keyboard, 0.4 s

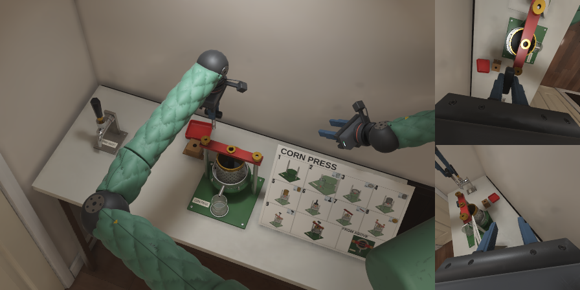R 326 1345 999, -60 56 57, 69 1 72, 44. L -21 1325 1045, 0 100 1, -36 1 -93, 17. Base. Camera 2482, -1 82 57, 100 1 0

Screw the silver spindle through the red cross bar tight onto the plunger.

L> d41 f7 s48 x11
